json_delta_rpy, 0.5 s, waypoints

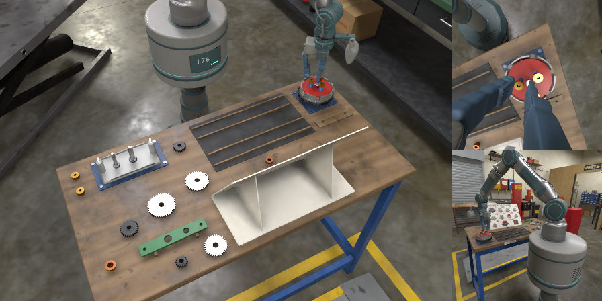R 548 256 110, 0 0 -100, 70 71 1, 24. Base. Camera 1384 -624 1084, -55 32 -77, 52 86 -1

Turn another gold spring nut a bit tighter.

{"arm": {"position": {"x": 0.3, "y": -2.4, "z": -24.8}, "rotation": {"roll": -0.2, "pitch": 0.0, "yaw": 7.7}}, "base": {"forward": 0.2, "left": 0.8, "turn_left": 0.0}}
